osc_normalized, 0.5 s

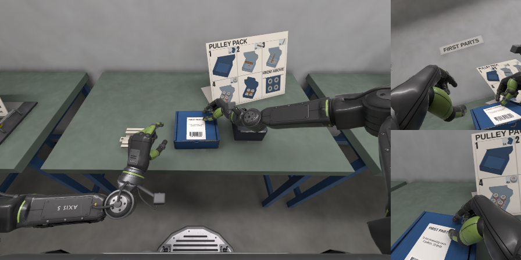R 576 -41 78, 12 73 -68, 98 0 17, 7, tips 13 30 125, 15 61 125, 6 44 74, -10 40 67, -22 39 60. L 411 107 160, 82 -39 -41, -49 -12 -86, 29, tips 15 -16 124, 15 -77 125, 6 -43 74, -10 -40 66, -22 -39 60. Base. Head 0 52. Camera 98 1 578, 62 0 -78, 0 -100 0

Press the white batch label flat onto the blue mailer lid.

[0.008, -0.472, 0.324, 0.000, 0.000, 0.000, 0.85, 0.035, 0.014, 0.000, 0.000, 0.000, 0.000, 0.000, 0.000, 0.000, 0.000, 0.000, 0.000, 0.000, 0.000, 0.000, -0.001, -0.002, 0.001, 0.000, 0.000, 0.000, 0.41, 0.000, 0.000, 0.000, 0.000, 0.000, 0.000, 0.000, 0.000, 0.000, 0.000, 0.000, 0.000, 0.000, 0.000, 0.000, 0.000, 0.000, 0.000, 0.000, 0.000]
